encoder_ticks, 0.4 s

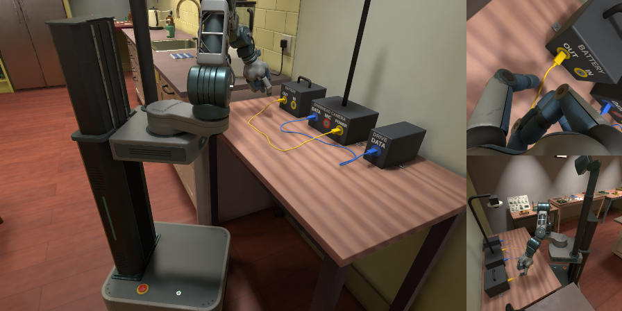R joints 21 -109 21 109 29 29 128, 378 369 104, 43 26 -86, 51 -86 0, 29, tips 0 -25 157, -23 0 94, 0 24 157, 16 0 122. Torso joints 575. Base. Camera 360 -829 482, -9 86 -51, 99 11 1
2289,808,2284,3288,2376,2378,3504,29,0,-25,157,-23,0,94,0,24,157,16,0,122,575,0,0,2048

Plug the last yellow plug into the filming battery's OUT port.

2289,764,2228,3312,2407,2425,3513,30,0,-25,157,-23,0,99,0,24,157,24,0,108,575,0,0,2048
